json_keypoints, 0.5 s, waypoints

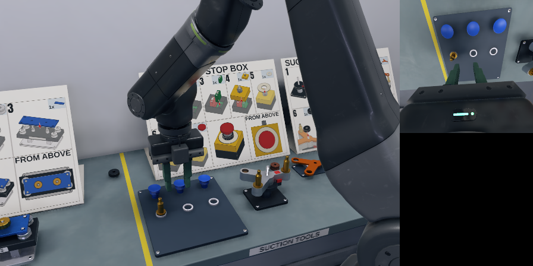R 516 19 95, 0 0 -100, -40 -92 0, 33. Base. Camera 8 401 548, 67 -59 -46, -67 -75 -1
{"arm": {"points": [516.0, 19.9, 215.3, 526.4, 43.5, 95.2, 505.4, -4.6, 95.4]}, "base": [0.0, 0.0, 0.000]}

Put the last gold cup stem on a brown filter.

{"arm": {"points": [541.0, 53.1, 201.3, 551.4, 77.5, 81.3, 530.3, 29.4, 81.2]}, "base": [0.5, 0.7, 0.000]}
